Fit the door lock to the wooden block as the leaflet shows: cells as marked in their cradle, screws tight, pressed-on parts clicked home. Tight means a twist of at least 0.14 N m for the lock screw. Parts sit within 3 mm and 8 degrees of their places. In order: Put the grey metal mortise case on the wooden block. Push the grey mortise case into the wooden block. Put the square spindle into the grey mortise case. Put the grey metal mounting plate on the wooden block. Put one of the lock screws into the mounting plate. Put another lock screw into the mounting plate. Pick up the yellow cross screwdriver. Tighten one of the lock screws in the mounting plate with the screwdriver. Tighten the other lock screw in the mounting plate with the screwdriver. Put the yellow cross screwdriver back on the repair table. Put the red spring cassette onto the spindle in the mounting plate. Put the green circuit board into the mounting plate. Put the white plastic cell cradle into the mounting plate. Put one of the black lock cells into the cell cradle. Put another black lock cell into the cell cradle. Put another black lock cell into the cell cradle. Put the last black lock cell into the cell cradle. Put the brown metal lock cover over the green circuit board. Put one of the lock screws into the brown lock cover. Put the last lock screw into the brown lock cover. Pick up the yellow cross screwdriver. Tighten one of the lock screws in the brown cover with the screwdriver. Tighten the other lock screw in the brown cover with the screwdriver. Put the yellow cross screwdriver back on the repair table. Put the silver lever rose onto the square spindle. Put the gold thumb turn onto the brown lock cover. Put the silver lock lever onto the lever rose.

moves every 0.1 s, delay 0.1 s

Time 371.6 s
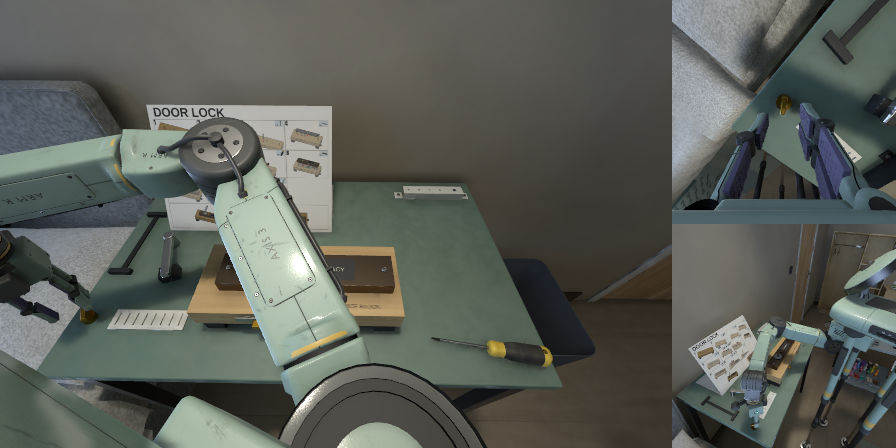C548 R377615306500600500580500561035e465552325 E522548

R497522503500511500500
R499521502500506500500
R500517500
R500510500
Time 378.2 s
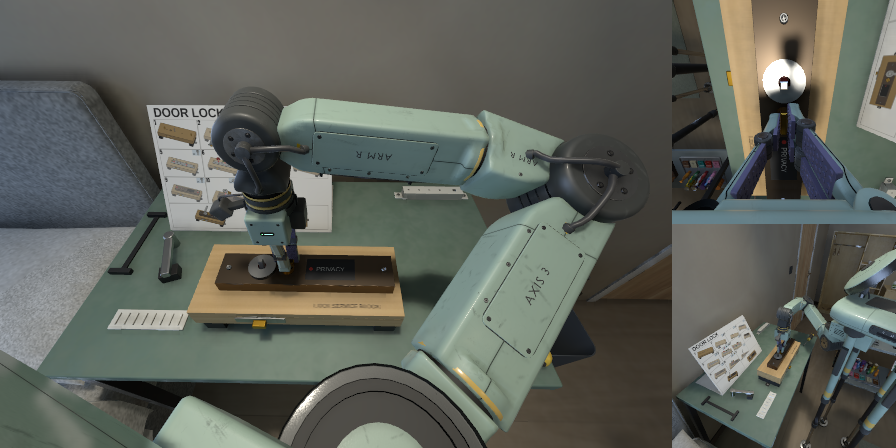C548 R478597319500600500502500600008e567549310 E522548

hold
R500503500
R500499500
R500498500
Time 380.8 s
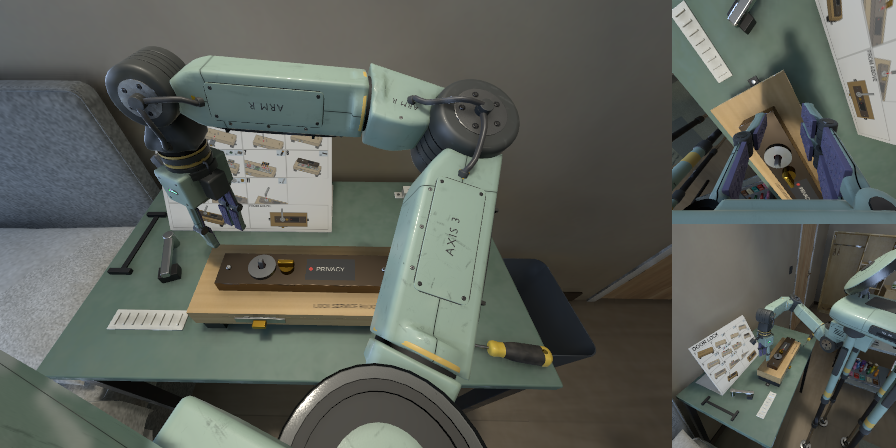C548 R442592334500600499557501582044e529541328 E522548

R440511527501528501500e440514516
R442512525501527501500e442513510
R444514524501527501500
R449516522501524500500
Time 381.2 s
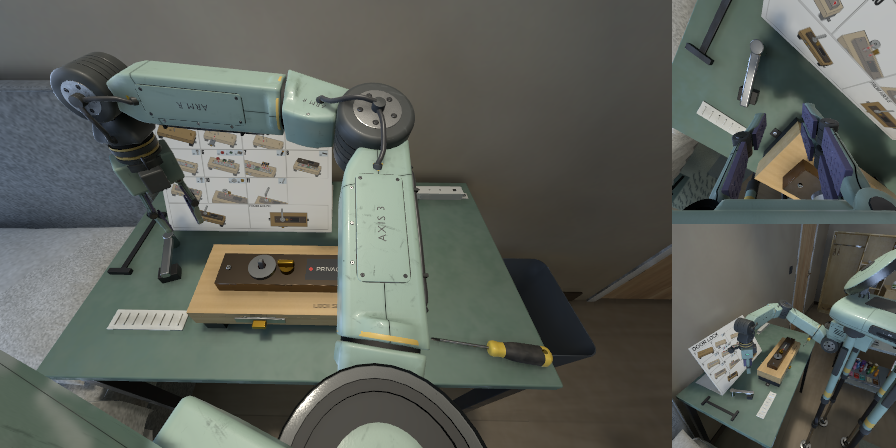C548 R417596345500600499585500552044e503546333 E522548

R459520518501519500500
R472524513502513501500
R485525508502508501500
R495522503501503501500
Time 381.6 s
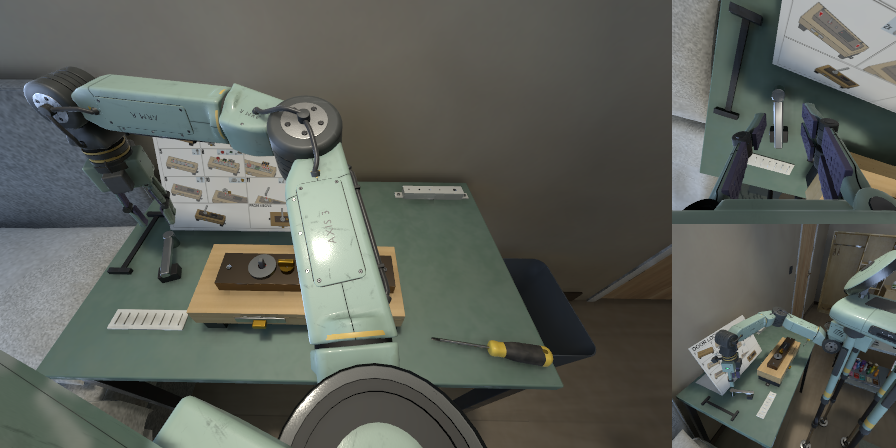C548 R401606353501600500596500528044e489550333 E522548

R499513501
hold
hold
hold
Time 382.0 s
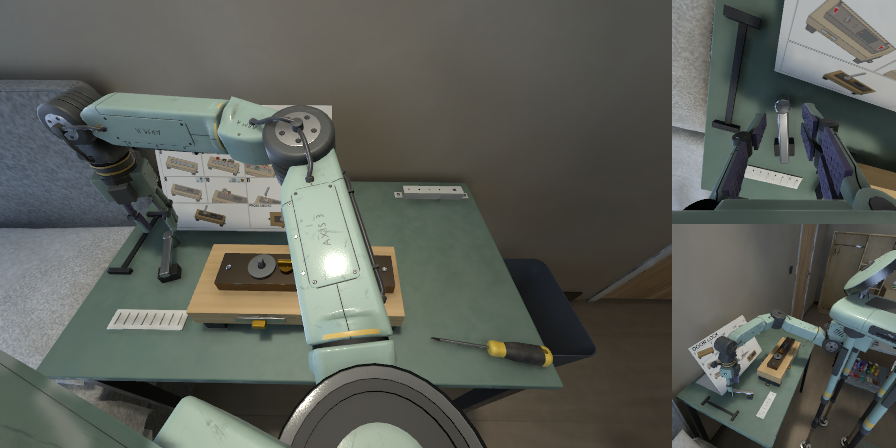C548 R401609353500600500596500528044e489552333 E522548

R499507502500499500494
R498514503500498500500
R498520503500498500500
R499523502500498500500
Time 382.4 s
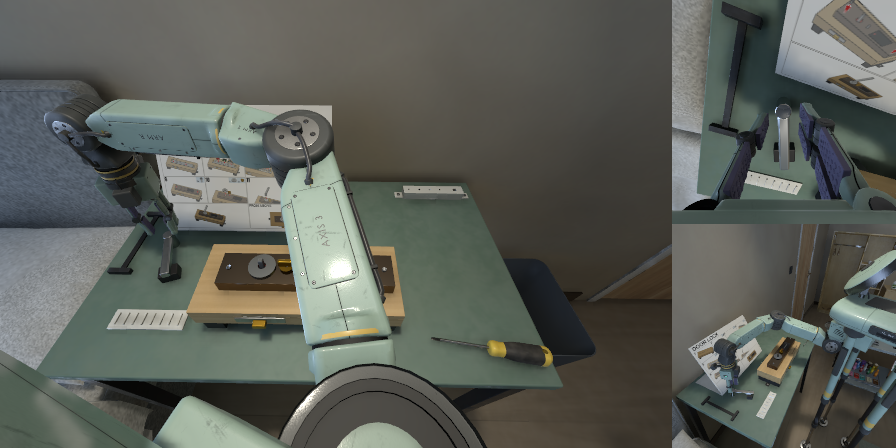C548 R400616354500600500595500530038e489554334 E522548

R499522500
R499517500
R500509500
hold
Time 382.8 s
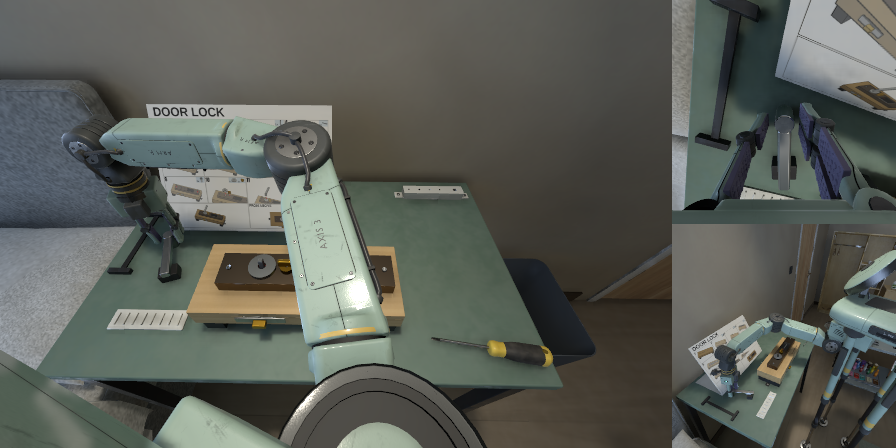C548 R400622354500600500595500531038e488558335 E522548

hold
R500500500500500500462
hold
hold
hold
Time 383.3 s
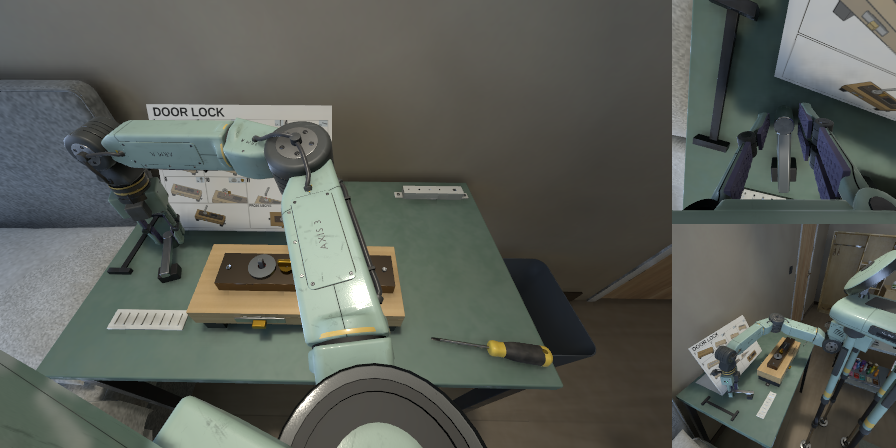C548 R400622354500600500595500531026e488558335 E522548

hold
hold
hold
hold
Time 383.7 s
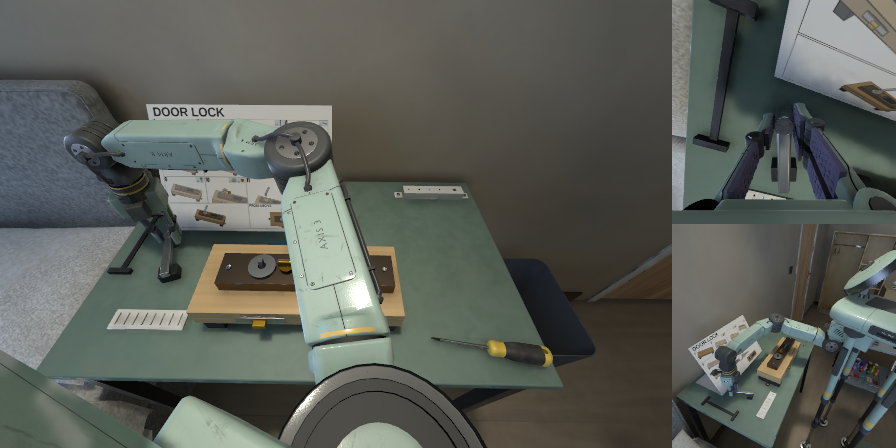C548 R400622354500600500595500531023e488558335 E522548

hold
hold
R500491500
R502481499500498500500
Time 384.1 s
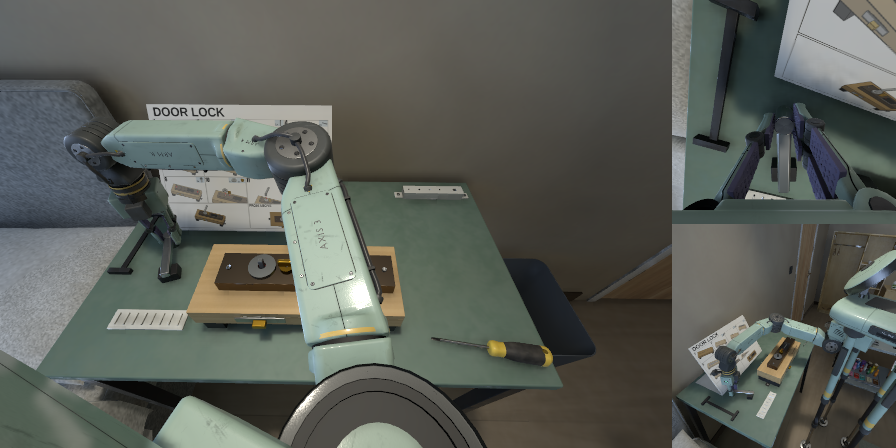C548 R400621354500600500595500531022e488557334 E522548

R509469496500490500500
R518462491500479500500
R528462486499467500500
R535468482499459499500
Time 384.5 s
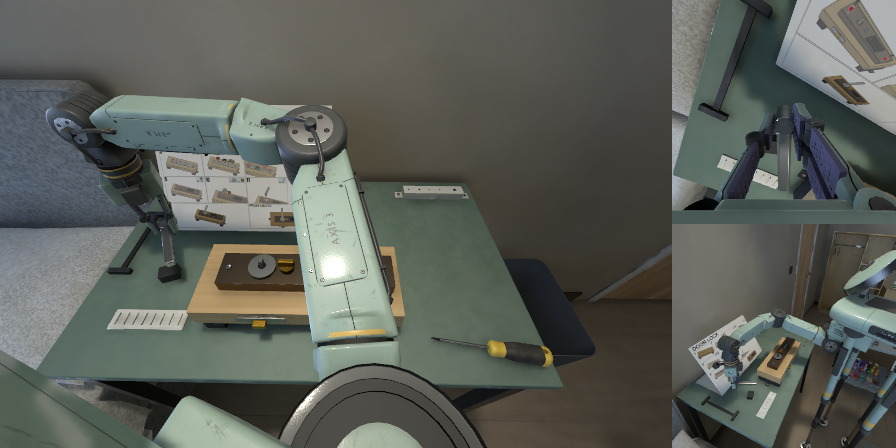C548 R407606350499600501581500558022e497550334 E522548

R538472480499456499500
R539473480500454499500
R539474480499453499500
R539475479499453499500e535502498
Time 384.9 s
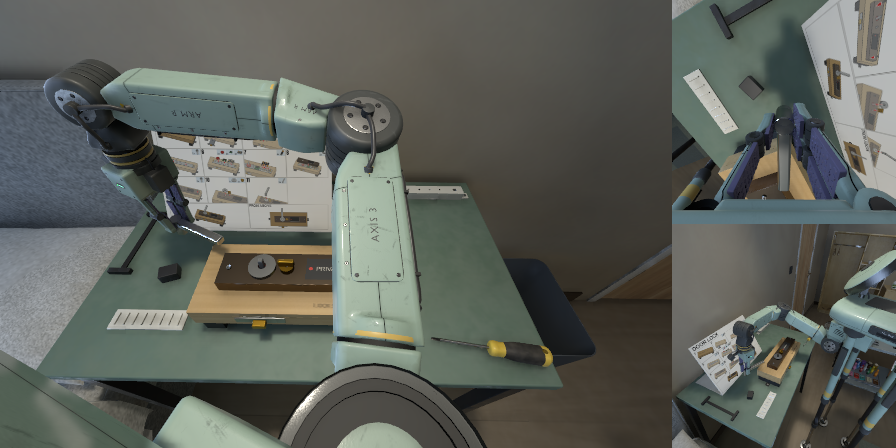C548 R424594342499600501527499596022e513547333 E522548

R539477480499453499500e533505498
R539478480499454499500e531506497
R539478480499454499500e533495491
R539480480500453499500e533493489
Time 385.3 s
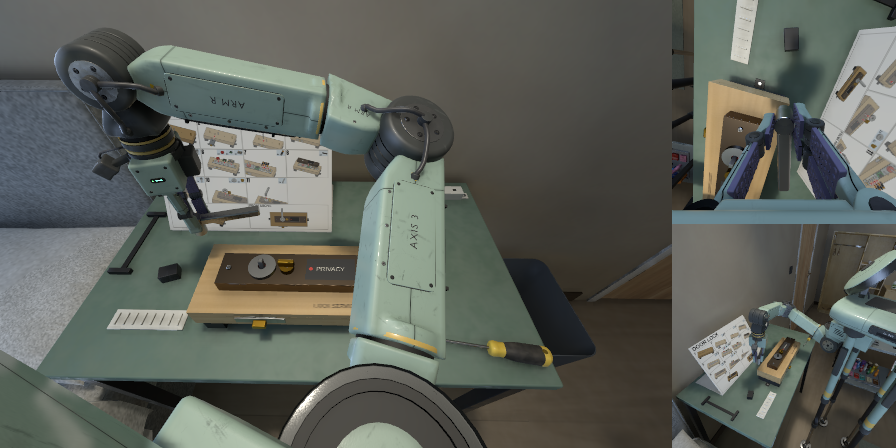C548 R441585333499600501458499591022e529547331 E522548

R539481480500453498500e533491487
R539483480500453498500e533494486
R538488480499455499500e533494483
R536493481499457499500e535493480
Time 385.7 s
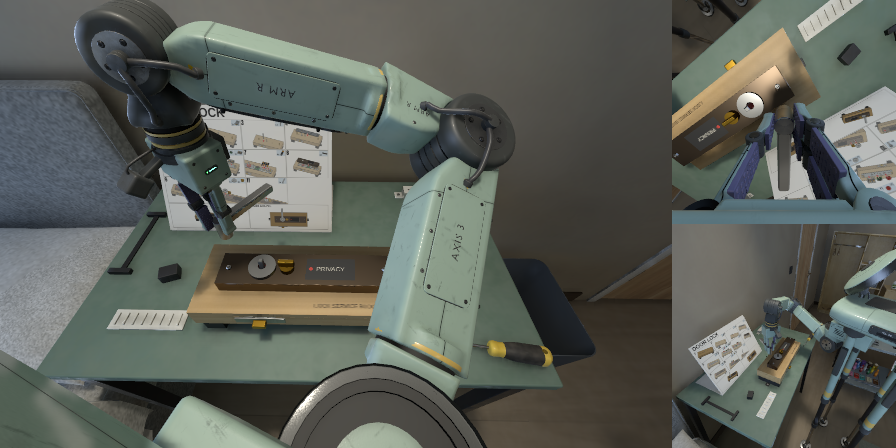C548 R457578324499600501410499543022e544545324 E522548

R530502484500464499500e530498483
R522512488500473499500e524500486
R512517494499485499500e515503492
R504516498e506505498
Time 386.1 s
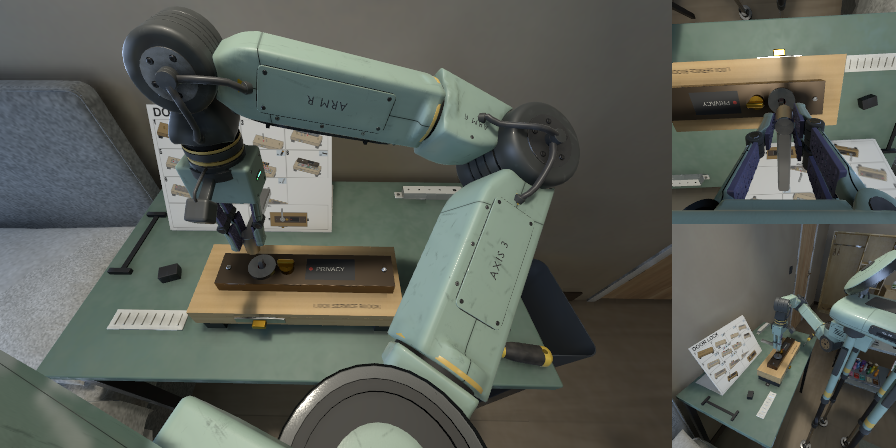C548 R467582319500600501400500504022e554545318 E522548

R501510500
R500503500
R500500500
hold
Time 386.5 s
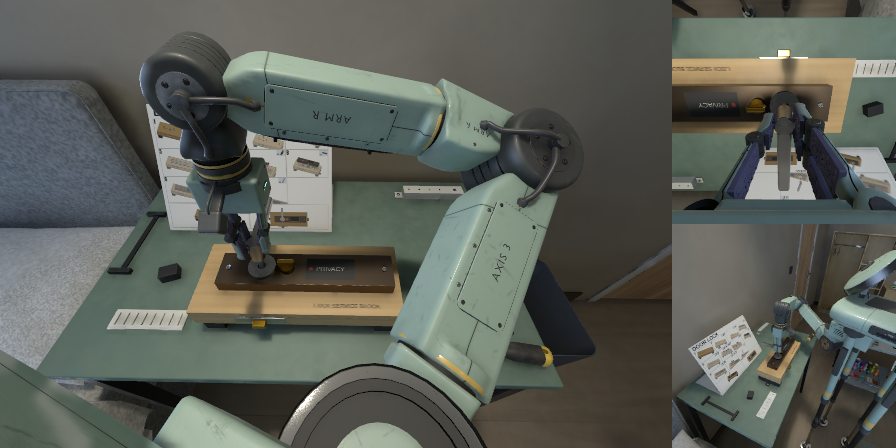C548 R467585319500600501400500503022e555546319 E522548

R500500500501500500500
R500500500
R500501500502500500500
R500503500
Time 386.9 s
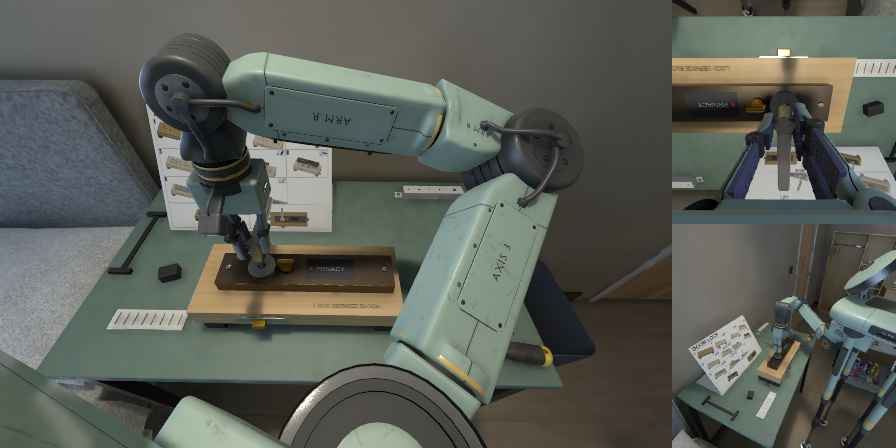C548 R467585319500600502400500503022e555546318 E522548

R500504500
R500505500
R500505500
R500505500
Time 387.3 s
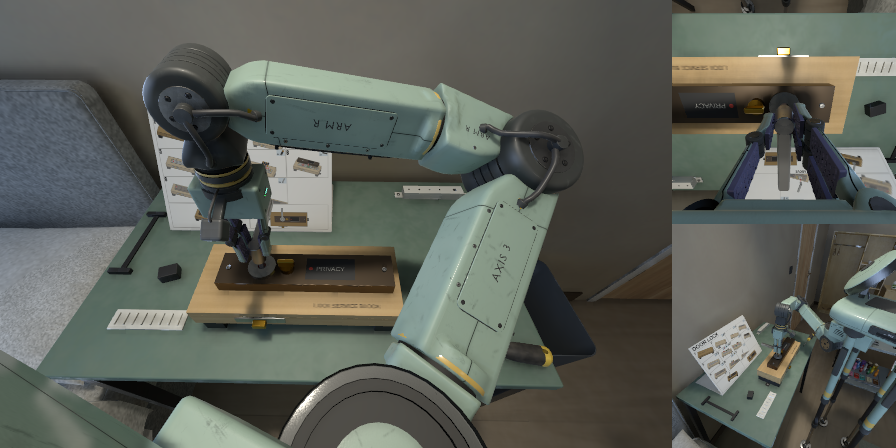C548 R467587319500600502400500503022e555547319 E522548

R500504500
R500504500
R500505500
R500505500
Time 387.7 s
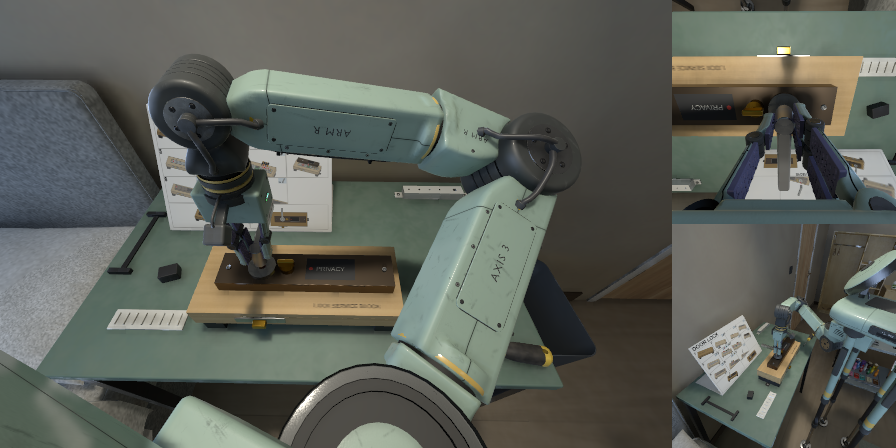C548 R467589319500600502400500503022e555548319 E522548

R500504500
R500504500
R500505500
R500505500
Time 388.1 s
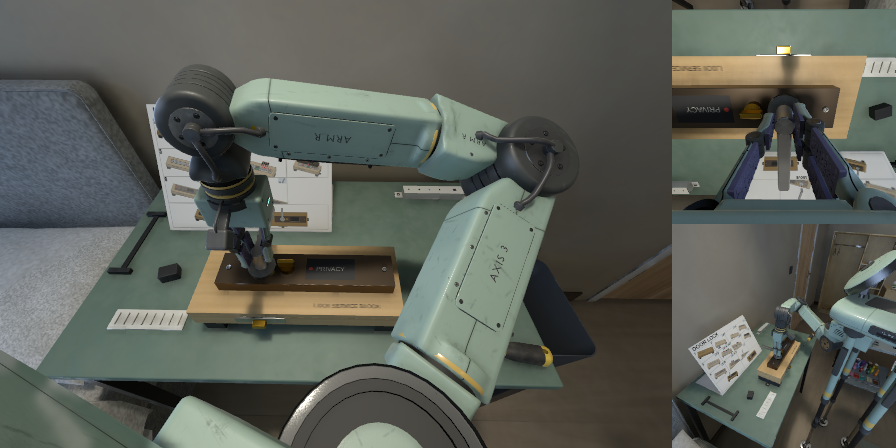C548 R467592319500600502400500503022e556549319 E522548

R500504500
R500500500
hold
hold
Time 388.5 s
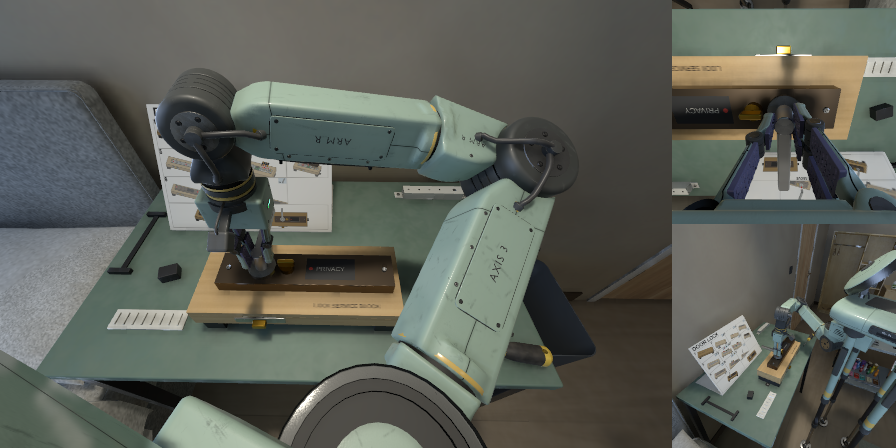C548 R467592319500600502400500503022e556549319 E522548

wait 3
R500503500
R500505500
R500507500
R500509500
hold
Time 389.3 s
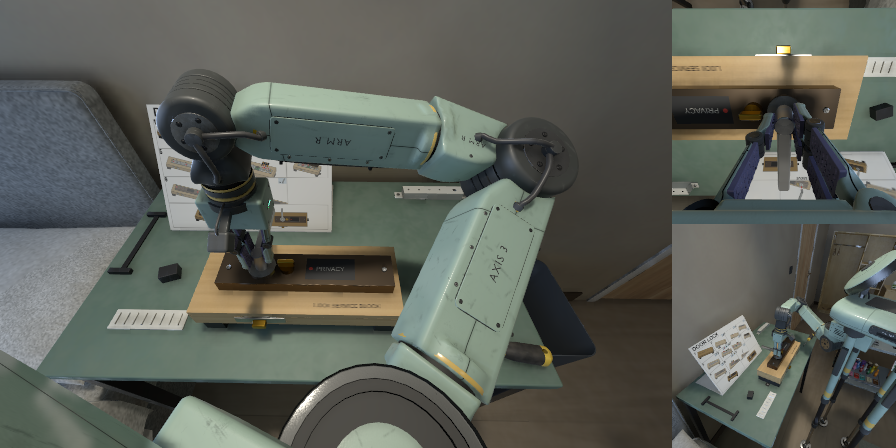C548 R467592319500600503400500503022e556549319 E522548

hold
R500503501
R500499501
R500498500
hold
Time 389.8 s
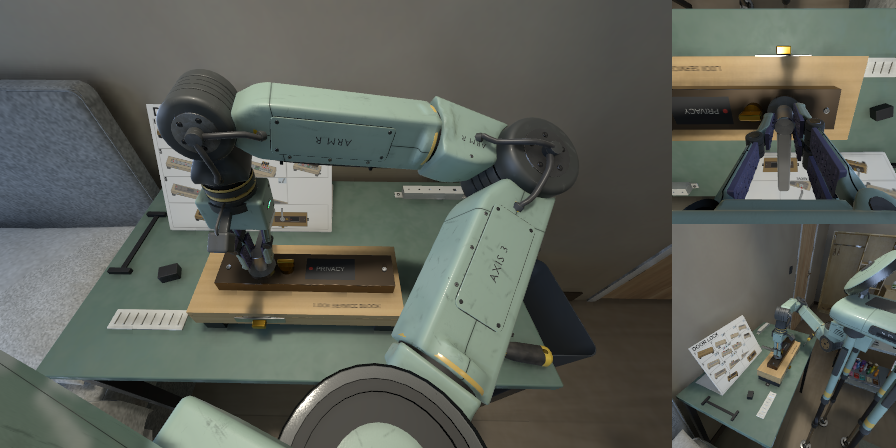C548 R467592318500600502400500503022e556549319 E522548

hold
R500499500
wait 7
R500500500500500500510
R500500500500500500507
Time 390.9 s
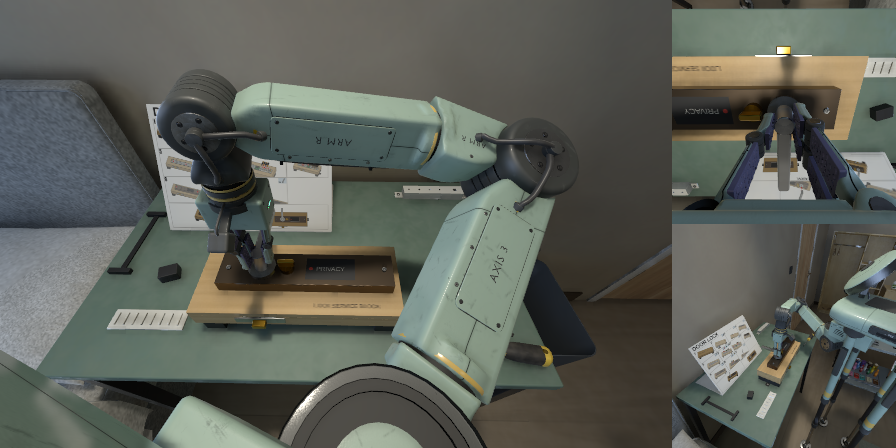C548 R467592318500600502400500503024e556549319 E522548

hold
hold
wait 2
R500491500
R500479500
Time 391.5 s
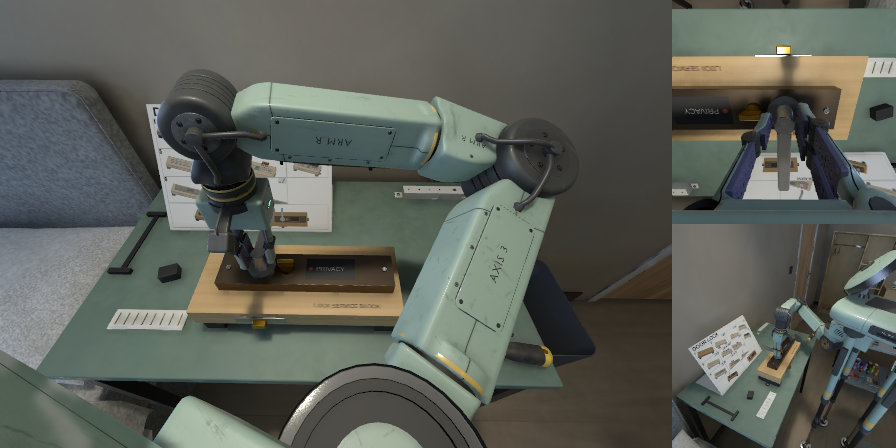C548 R467592318500600502400500503030e556549319 E522548

R500466499
R502458496
R509459485
R516464472500500500540
